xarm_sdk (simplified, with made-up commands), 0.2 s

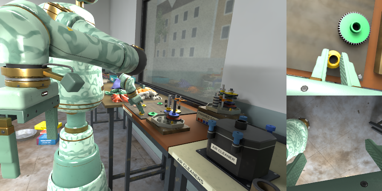R 141 -580 165, 0 0 -100, 0 -100 0, 110. L 372 109 23, 46 19 -87, 37 -93 0, 22. Base. Camera 322 -858 338, 5 98 -21, 100 -4 6
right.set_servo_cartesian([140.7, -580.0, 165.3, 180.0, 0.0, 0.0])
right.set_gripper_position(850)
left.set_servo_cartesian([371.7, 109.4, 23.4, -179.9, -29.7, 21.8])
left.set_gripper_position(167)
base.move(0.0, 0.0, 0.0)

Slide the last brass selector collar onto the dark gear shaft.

right.set_servo_cartesian([140.6, -579.8, 165.4, 180.0, 0.0, 0.0])
left.set_servo_cartesian([372.0, 109.4, 25.0, -179.9, -29.8, 21.7])
left.set_gripper_position(0)
base.move(0.1, -0.1, 0.0)
